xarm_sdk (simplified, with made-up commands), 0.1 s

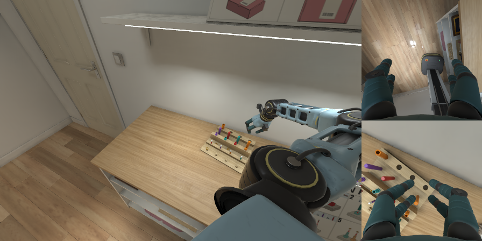R 208 -749 126, 24 -25 -94, -72 -70 0, 27, tips 19 -22 131, 19 22 131, -19 21 131, -19 -21 131. L 510 214 386, 0 0 -100, 0 -100 0, 112, tips 19 66 131, 19 -66 131, -19 -66 131, -19 66 131. Base. Head -46 41. Camera 112 -62 683, 52 -54 -66, -72 -70 0
right.set_servo_cartesian([208.5, -749.5, 126.2, -180.0, -20.1, -45.7])
right.set_gripper_position(209)
right.move_thumb(18.6, -21.7, 131.3)
right.move_index(18.6, 22.0, 131.4)
right.move_middle(-18.6, 21.3, 130.8)
right.move_ring(-18.6, -20.9, 130.7)
left.set_servo_cartesian([509.9, 213.8, 385.6, -179.9, 0.2, 0.0])
left.set_gripper_position(850)
left.move_thumb(18.6, 66.1, 131.0)
left.move_index(18.6, -66.1, 131.0)
left.move_middle(-18.6, -66.1, 131.0)
left.move_ring(-18.6, 66.1, 131.0)
base.move(0.0, 0.0, 0.0)
head.move(-45.8, 41.3)

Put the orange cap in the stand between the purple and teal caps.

right.set_servo_cartesian([222.5, -747.3, 133.2, -180.0, -20.0, -43.5])
right.set_gripper_position(208)
right.move_index(18.6, 21.9, 131.5)
right.move_middle(-18.6, 21.4, 130.8)
right.move_ring(-18.6, -20.2, 130.6)
left.set_servo_cartesian([509.1, 213.9, 386.0, -180.0, 0.2, 0.0])
base.move(0.1, 0.0, 0.0)
head.move(-45.7, 41.3)
